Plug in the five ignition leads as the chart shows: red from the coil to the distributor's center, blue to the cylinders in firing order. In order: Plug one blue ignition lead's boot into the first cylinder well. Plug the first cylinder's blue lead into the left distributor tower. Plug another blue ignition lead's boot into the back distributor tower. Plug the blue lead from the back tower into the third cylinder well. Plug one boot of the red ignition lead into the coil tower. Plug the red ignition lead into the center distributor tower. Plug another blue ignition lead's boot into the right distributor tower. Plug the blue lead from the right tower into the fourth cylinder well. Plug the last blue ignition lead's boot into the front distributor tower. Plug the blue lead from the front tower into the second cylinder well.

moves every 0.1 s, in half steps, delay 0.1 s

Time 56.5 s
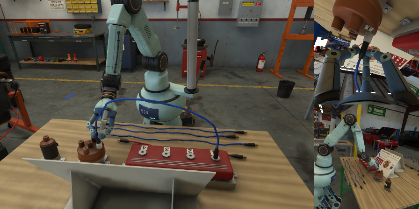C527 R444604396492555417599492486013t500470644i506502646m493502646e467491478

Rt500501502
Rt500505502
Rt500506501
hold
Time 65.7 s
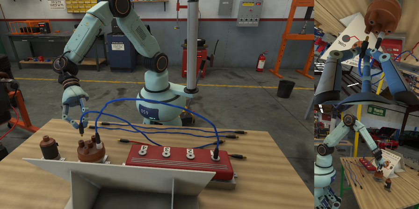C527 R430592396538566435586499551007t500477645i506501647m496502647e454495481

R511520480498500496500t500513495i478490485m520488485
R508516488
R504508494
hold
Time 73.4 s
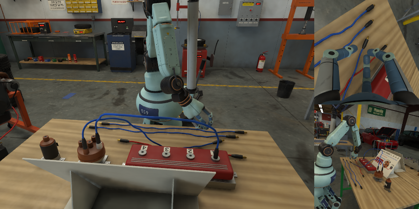C527 R556615427565576498520481404020t500466646i509505646m492505646e501493467

R528538495507506501500
R513528495
R505520496
hold
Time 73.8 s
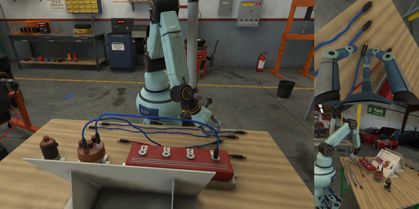C527 R564624426564577501515488402020t500466646i509505646m492505646e506499461

R499502498
hold
hold
hold
R502508495501496497500
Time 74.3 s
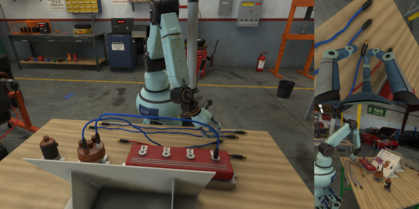C527 R564625425564577500515488402020t500466646i509505646m492505646e507500460

R504516490500494496500
R506526482501492493500
R508534479501488493500
R508534483500490496500
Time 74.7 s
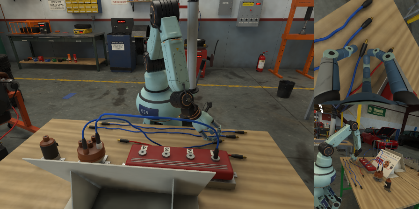C527 R564628423566575503519488403020t500466646i509505646m492505646e507504456

R507530491
R503520497499500498500
R501510497
R500504500
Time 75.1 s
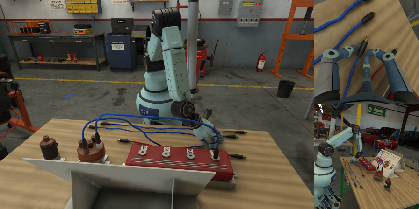C527 R566634420567574506523488403020t500466646i509505646m492505646e508511451

hold
Rm498500501
R500502500
Rm497500502
Rm496499502
Rm495499503
Rm494500503
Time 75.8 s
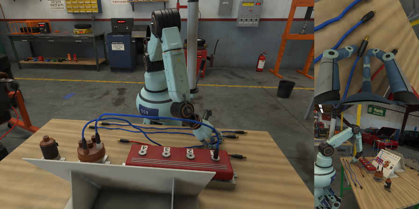C527 R566635420568573506523487403019t500466646i509505646m493505647e508511450

Rt500504500i496498500m504497500
hold
Rt500504500i496498500
R500504500t500504500i496498499
R500506500t500504500i496498499
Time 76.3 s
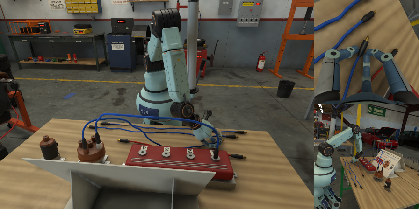C527 R566635420568573506523487403013t500471646i508504647m495503648e508511450

R500508500t500504500
Rt500505500
hold
Rt500505500
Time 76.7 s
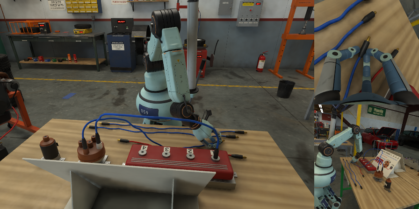C527 R566635421568573507523488403011t500473647i508503648m495503647e508512450

R503508497t500504499i492497496m506496497
Rt500512495i482491488m516490489
Rt500519491i473486480m525486480
Rt500521490i471486477m527485477
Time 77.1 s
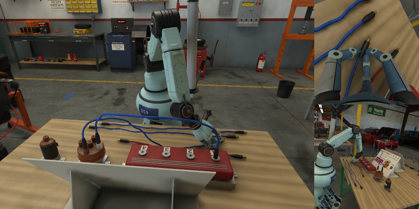C527 R566635421568573507523488403008t500476646i507501647m496502647e508512450

hold
Rt500519491
hold
R501504497
R501500497
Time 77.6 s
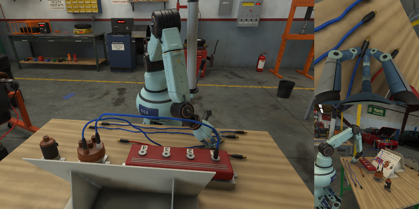C527 R566635421568573507523488403007t500477645i507501647m497502647e508512450

R501488497
R499474498498498501500
R496458495493496503500t500513495i478490485m519489485
R493446490483492507500
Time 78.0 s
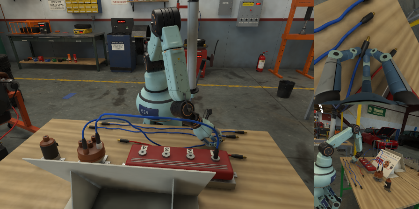C527 R566633420567574507523487404007t500477645i507501647m497502647e508510451

R492438482471486512500
R489432474458480520500
R486432467446474525500
R482434458435468532500
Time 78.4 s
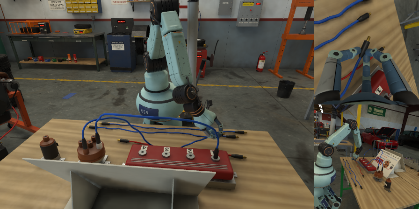C527 R564620417560580497534471411007t500476646i507501647m496501647e507498462

R480438454432466535500
R480438452431466538500t500515494i477489484m521489484
R478440453433466542500t500517493i475488482m523487482
R477442451436468543500t500519492i473487479m526486479
